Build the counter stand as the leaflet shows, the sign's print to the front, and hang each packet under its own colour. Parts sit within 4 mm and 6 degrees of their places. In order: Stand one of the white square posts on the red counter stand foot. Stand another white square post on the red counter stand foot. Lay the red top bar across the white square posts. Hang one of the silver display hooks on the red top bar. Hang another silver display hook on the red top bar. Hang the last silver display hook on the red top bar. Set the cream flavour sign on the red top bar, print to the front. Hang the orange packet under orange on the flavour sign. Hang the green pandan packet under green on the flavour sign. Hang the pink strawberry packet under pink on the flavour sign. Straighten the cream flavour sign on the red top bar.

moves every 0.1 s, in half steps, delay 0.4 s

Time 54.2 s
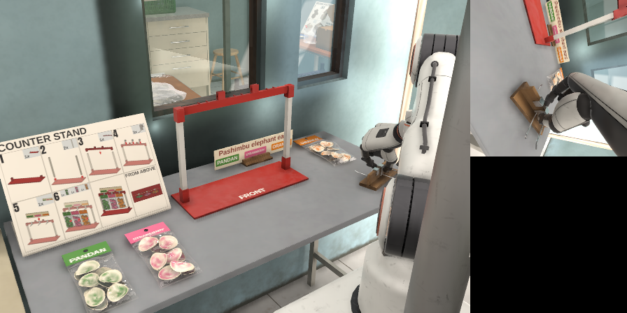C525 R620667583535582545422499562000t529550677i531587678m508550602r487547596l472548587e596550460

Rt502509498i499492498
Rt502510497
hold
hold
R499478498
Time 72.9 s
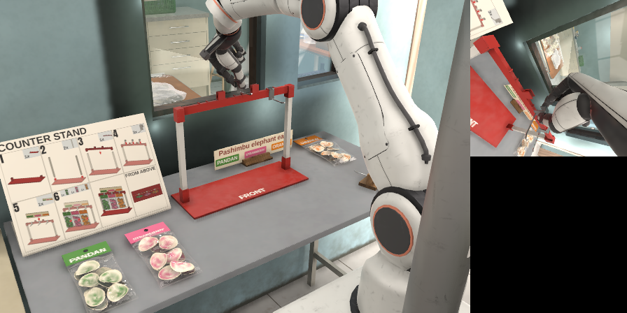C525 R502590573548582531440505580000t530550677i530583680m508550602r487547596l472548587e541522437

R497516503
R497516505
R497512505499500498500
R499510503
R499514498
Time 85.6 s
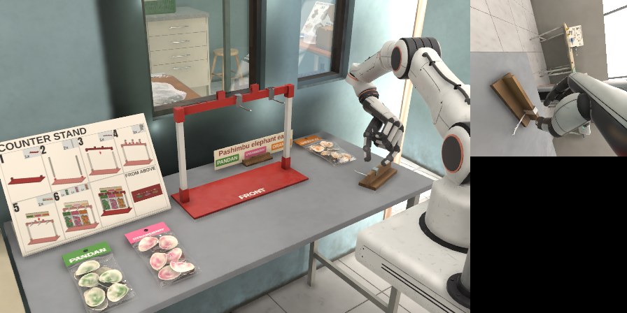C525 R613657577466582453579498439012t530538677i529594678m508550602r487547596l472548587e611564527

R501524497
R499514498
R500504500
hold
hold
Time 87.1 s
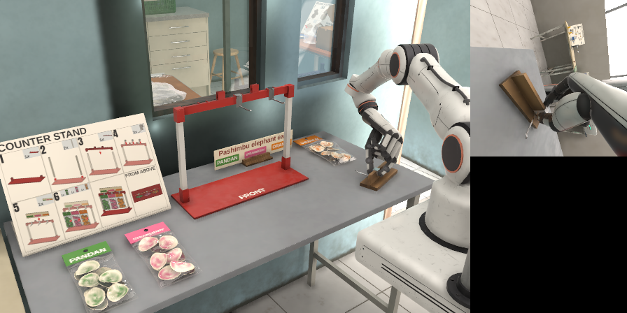C525 R614666576467582454579497438000t529550677i531585679m508550602r487547596l472548588e611568529

Rt502509498
Rt502510498
R501496496
R501480496
R499460498
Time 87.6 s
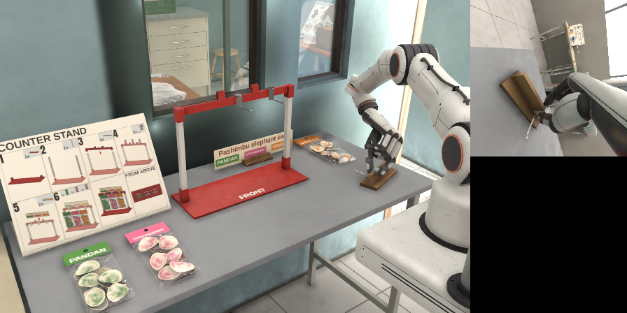C525 R614666576467582454579497438000t530550677i531584679m508550602r487547596l472548588e611568529

R499450498
R497450499500498500500
R491456497500486500500
R479460494501474502500
R464458493501468502500
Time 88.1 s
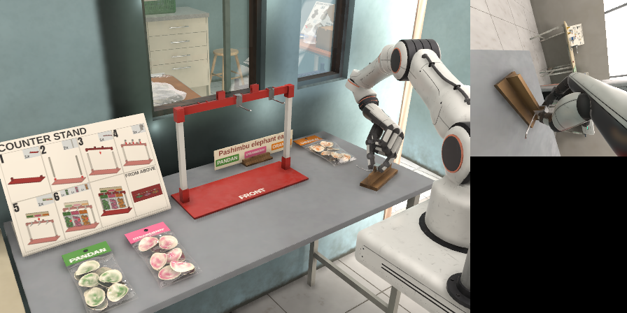C525 R614661576467582454579497438000t530551677i531585680m508550602r487547596l472548588e611565528

R454454494501464504500
R445452492501462504500
R443452491501464502500
R438450488501464502500
R438452488501464504500
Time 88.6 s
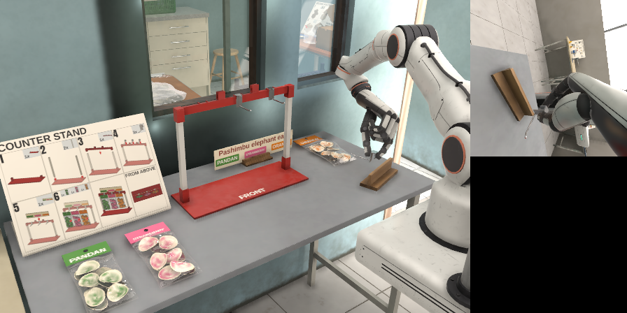C525 R608649575475582449589500455000t530551677i531585680m508550602r487547596l472548588e606556524

R435454487501464504500
R433454488501464504500
R433454488501464504500
R434454485501464504500
R436456483503466503500
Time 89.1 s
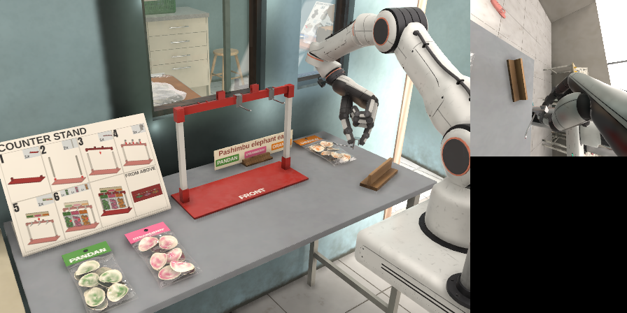C525 R593636573491582444599503489000t530551677i531585680m508550602r487547596l472548588e595545516

R438460482503466501500
R436460483501466502500
R435462481501464502500
R436464478501464502500
R438464478501464502500
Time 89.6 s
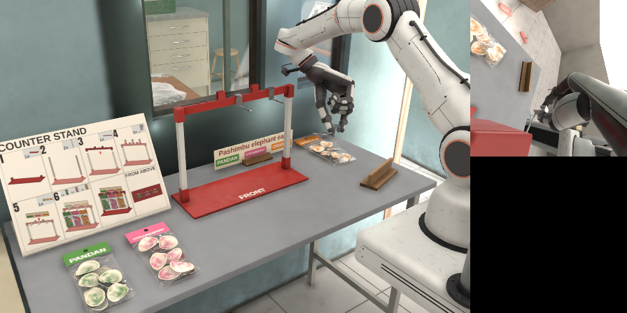C525 R575624570508583445597506523000t530551677i531585680m508550602r487547596l472548588e585536506

R439464480501464502500
R438466478501466502500
R438466478501466502500
R438464478501464502500
R439466480501464502500
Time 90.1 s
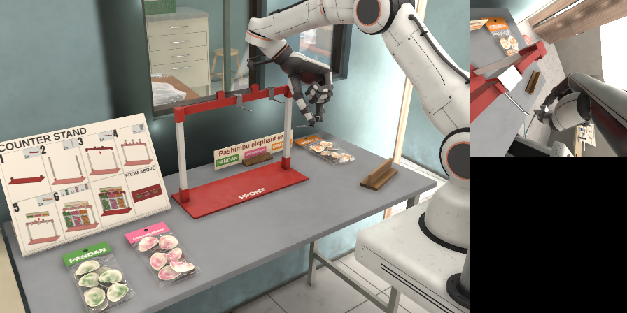C525 R558614565526583451583506556000t530551677i531585680m508550602r487547596l472548588e577529495

R439468480501464502500
R439470480501464502500
R439472480501466502500
R440472481501466502500
R440470481501464502500
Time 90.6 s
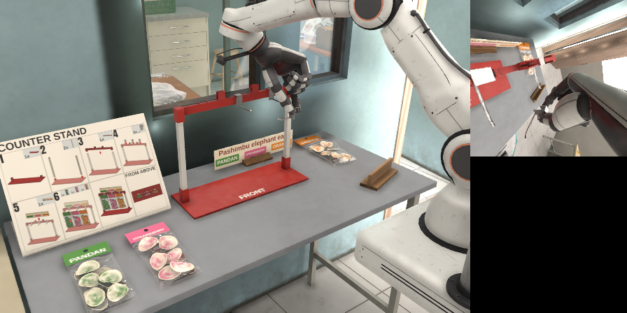C525 R541605560541583463559507581000t530551677i531585680m508550602r487547596l472548588e572525485

R440472483501464502500
R438474484501464502500
R438478484501464502500
R438478484501464502500
R439478488503464501500
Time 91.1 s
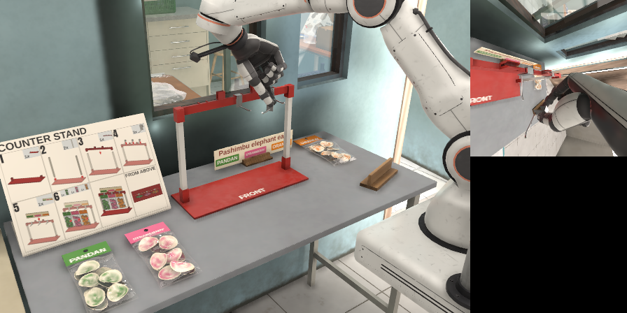C525 R523597556551583479528507596000t530551677i531585680m508550602r487547596l472548588e569523477

R436478489503464503500
R436482491501466504500
R437486493501464502500
R436490497503464501500
R435494502503464501500
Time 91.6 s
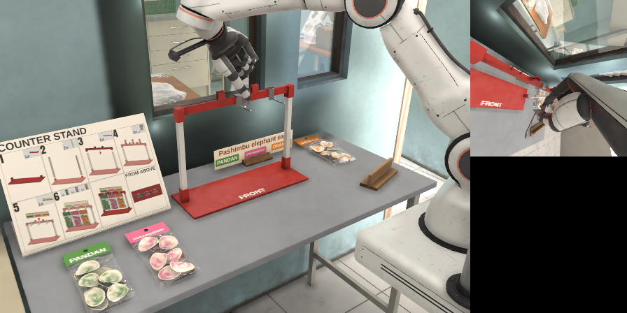C525 R505591554556583499493506600000t530551677i531585680m508550602r487547596l472548588e566522471

R437500505501464502500
R442502508503466501500
R454504508503474503500
R469504508501482504500
R487502506501490502500
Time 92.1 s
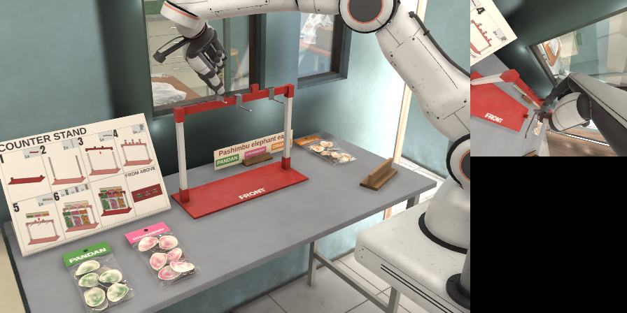C525 R486589554554582519460505591000t530551677i531585680m508550602r487547596l472548588e562523468

hold
R504498501
hold
hold
hold
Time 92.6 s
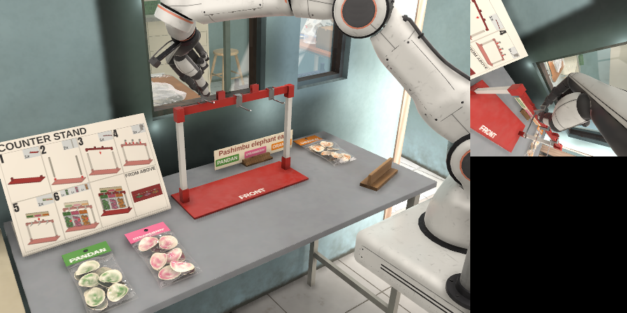C525 R476590556550581529444505583000t530551677i531585680m508550602r487547596l472548588e560526469

R504498501
R507498502
hold
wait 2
R502500499503496501500
R502504499504492501500
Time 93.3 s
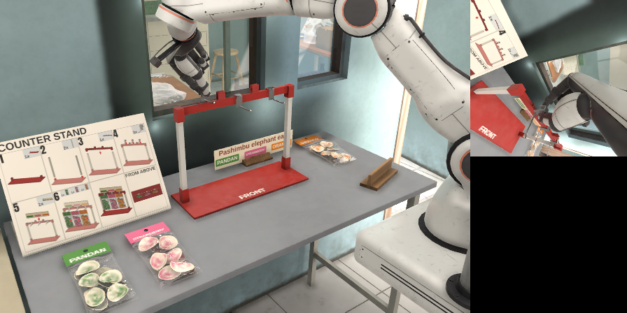C525 R476590557549582529444504583000t530551677i531585680m508550602r487547596l472548588e560525469

R502504499504492501500
R502506499503492501500
R501508502
R500512506499498498500
R498514507
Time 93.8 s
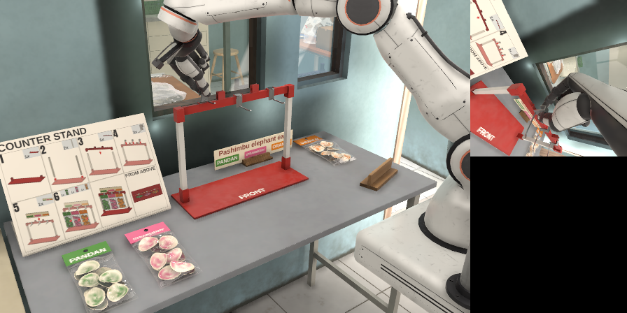C525 R476590557548581532441503581000t530551677i531585680m508550602r487547596l472548588e562524468

R500512506
R503510501501500502500
R504514499
R503510497503500503500
R505506496506500505500
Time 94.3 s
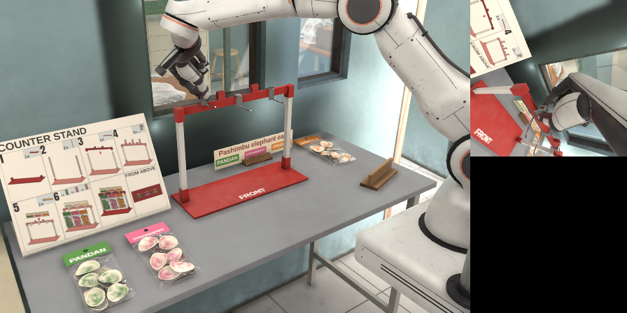C525 R475594558548581534438503579000t530551677i531585680m508550602r487547596l472548588e561524468

hold
R504498499
hold
hold
R504498499
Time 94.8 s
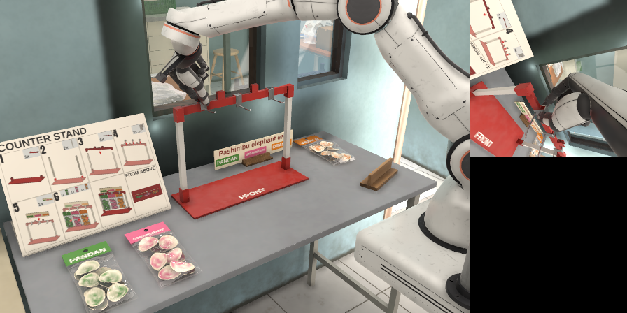C525 R475597558546581536438500579000t530551677i531585680m508550602r487547596l472548588e562524468

hold
R504502499501500502500
R506504498503500503500
R506506498506500505500
R506506498506498505500
R504510499
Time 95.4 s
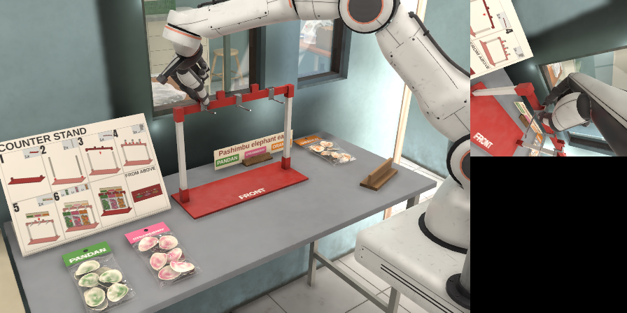C525 R475598558546581537438499579000t530551677i531585680m508550602r487547596l472548588e562523468

R504510499
R504506499
R504500499
hold
hold
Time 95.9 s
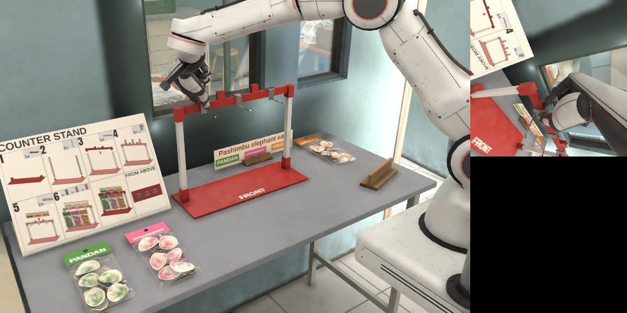C525 R476600558543581540438495578000t530551677i531585680m508550602r487547596l472548588e564522467

hold
hold
Rt505489499i500506500
Rt508491498i499506500
Rt510491498
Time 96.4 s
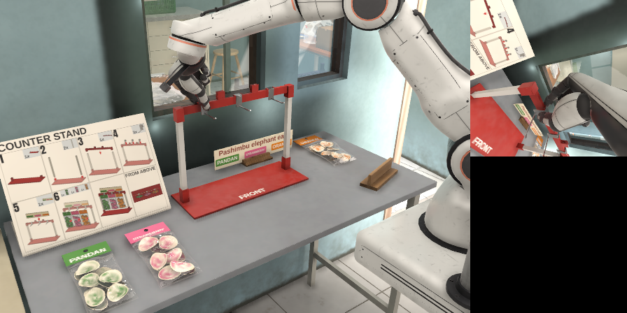C525 R476601558543581540438495578000t530551677i531585680m508550602r487547596l472548588e563522467

Rt500492500i500506500
Rt494496502i500506500
Rt492499502
Rt495502501i500502499
Rt497502500
hold
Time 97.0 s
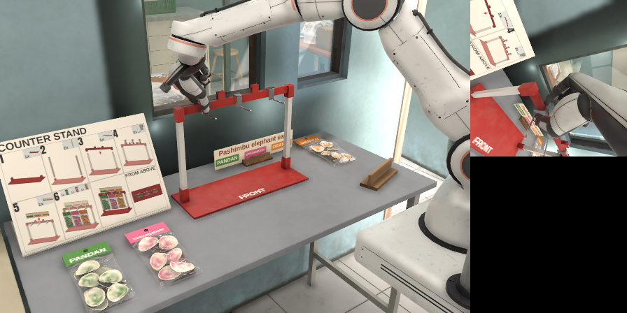C525 R476601558543581540438495578009t539541675i530591680m508550602r487547596l472548588e563522467

Ri500500499
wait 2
R504480499
R504462499
R504456499
R504466499
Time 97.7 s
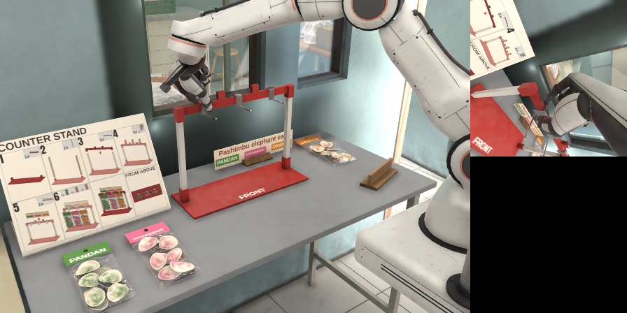C525 R476601558543581540438495578011t530540677i530595678m508550602r487547596l472548588e563522467

R502480499
R502492499
hold
hold
Rt491495500i504502501m499502526r499508494l498506496
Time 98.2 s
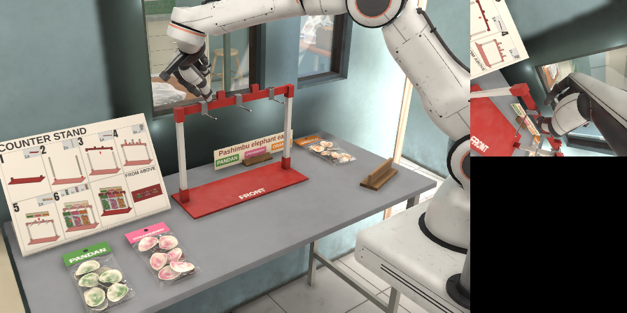C525 R476593558543581540438495578011t530540677i530595678m508550602r487547596l472548588e565521466

Rt491490499i504508500m501549574r499510498
Rt494485500i503513500m501547565
Rt498483500i500515500m502552537l500502500
Rt500482500i500517500m501533508l500502501
Rt500482500i500517500
Rt500483500i500517500m500520501r500501500
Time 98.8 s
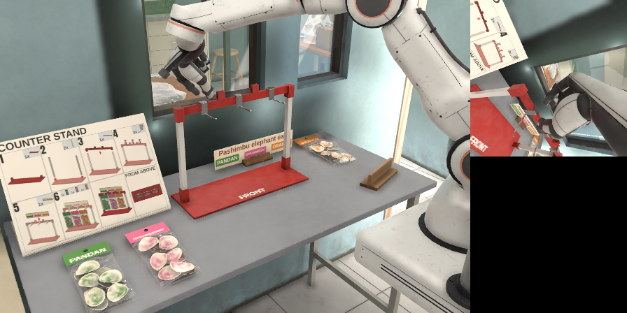C525 R476593558543581540438495578020t523536677i533598678m507556640r486554592l470553584e565521466

Rt500484500i500517500m500521500
Rt500485500i500517500m500522500
Rt501487500i500515500m500520500
Rt501491499i500510499m500513499
Rt500492498
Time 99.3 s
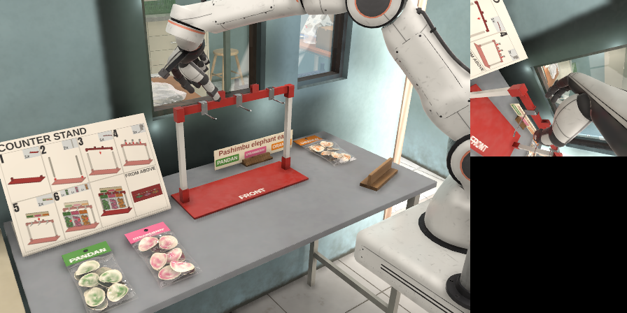C525 R476593558543581540438495578094t521508677i534626678m509621678r486557594l470556585e565521466

Ri500502500m500502500
Rt499501500i500498500m500498500
R512488513496502501500t500511501i500492501m500492500
R525474534491502505500t500516501i500489500m500488500
R541466556486500509500t500513500m500487500
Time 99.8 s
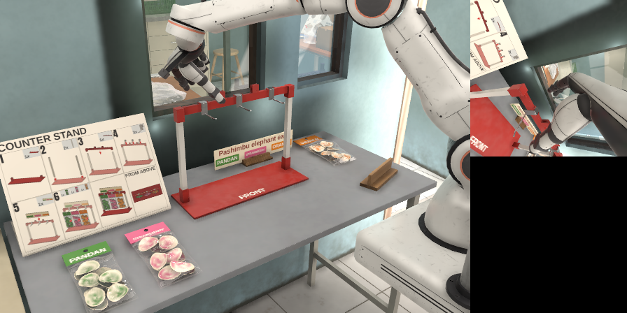C525 R476593558543581540438495578136t522488676i534648677m509649678r486557594l470556585e565521466

R554466571482500510500t500512500m500487500
R563470581479502513500t500513500i500495499m500488500
R569478585479502513500t500515500i500489500m500488500
R573488584481502512500t500512500i500488500m500488500
R574496581481502514500t500510500i500489500m500488500
